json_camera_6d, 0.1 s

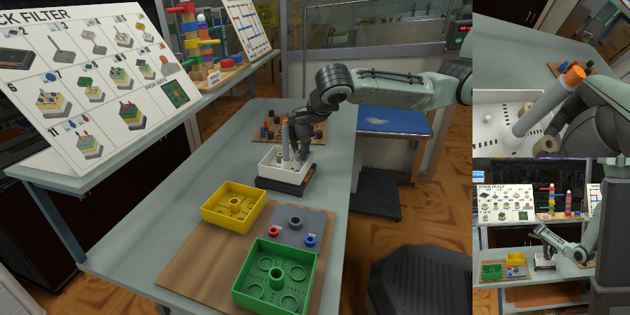R 193 -18 786, 11 86 50, -25 -47 85, 10, tips 20 34 148, 21 73 150, 8 54 76, -14 51 67. Base. Camera 494, -12 -86 -50
{"arm": {"position": [0.193, -0.018, 0.786], "rotation": [-0.961, 0.223, -0.161, -0.250, -0.466, 0.849], "gripper": 0.010, "thumb": [0.020, 0.034, 0.148], "index": [0.021, 0.073, 0.150], "middle": [0.008, 0.054, 0.076], "ring": [-0.014, 0.051, 0.067]}, "base": [0.000, 0.000, 0.000]}

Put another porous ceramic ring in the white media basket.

{"arm": {"position": [0.193, -0.017, 0.788], "rotation": [-0.961, 0.223, -0.162, -0.251, -0.465, 0.849], "gripper": 0.000, "thumb": [0.021, 0.041, 0.147], "index": [0.022, 0.067, 0.148], "middle": [0.008, 0.054, 0.076], "ring": [-0.014, 0.051, 0.067]}, "base": [0.000, 0.000, 0.000]}
